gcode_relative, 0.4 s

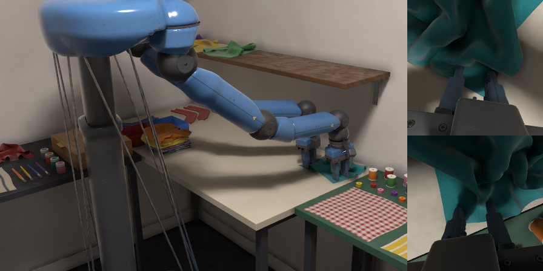R 697 -142 17, 13 3 -99, 99 4 13, 32. L 664 8 17, 13 4 -99, -92 -38 -14, 32. Base. Camera -301 -1428 766, 32 88 -34, 93 -36 -5

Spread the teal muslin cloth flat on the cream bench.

T1 G91 G1 X-27.8 Y-1.0 Z-2.4 A-1.6 B5.0 C2.3 S32.0
T2 G91 G1 X-32.2 Y6.1 Z-1.5 A-1.6 B5.1 C-2.2 S32.0
